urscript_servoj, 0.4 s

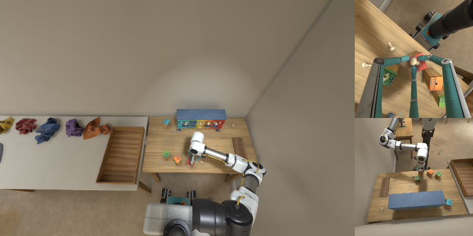R joints 46 39 -74 119 65 -97 -27, 380 -101 907, -21 0 -98, -21 98 5, 29, tips 0 -21 200, 18 10 200, -18 11 199. Torso joints 528. Base. Camera 45 -2 2040, 54 4 -84, 8 -100 0
servoj([0.7951, 0.6737, -1.2946, 2.0837, 1.1399, -1.6963, -0.4701])
rq_move(213)
set_thumb([0.000, -0.021, 0.200])
set_index([0.018, 0.010, 0.200])
set_middle([-0.018, 0.011, 0.199])
set_torso([0.528])
set_base([0.000, 0.000, 0.0000])

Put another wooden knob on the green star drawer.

rq_move(254)
set_thumb([0.000, -0.010, 0.198])
set_index([0.007, 0.004, 0.197])
set_middle([-0.007, 0.005, 0.197])
